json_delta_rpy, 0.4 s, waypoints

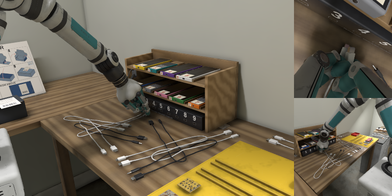R 649 157 22, 49 -5 -87, -26 -96 -9, 11, tips 0 -5 141, -21 7 91, 11 18 153, 15 1 115, 10 -9 117. Base. Camera 159 -779 459, 45 82 -34, 86 -50 -7

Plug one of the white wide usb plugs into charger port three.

{"arm": {"position": {"x": 0.0, "y": 0.0, "z": 0.1}, "rotation": {"roll": 0.1, "pitch": -0.1, "yaw": 0.1}, "grip": 0.00, "thumb": {"thumb_x": 0.0, "thumb_y": -2.1, "thumb_z": 1.1}, "index": {"index_x": 1.2, "index_y": -0.2, "index_z": 1.4}, "middle": {"middle_x": -4.8, "middle_y": -9.7, "middle_z": -4.1}, "ring": {"ring_x": -1.0, "ring_y": -6.4, "ring_z": -5.6}, "little": {"little_x": 3.1, "little_y": 6.0, "little_z": -5.6}}, "base": {"forward": 0.1, "left": -0.2, "turn_left": 0.0}}
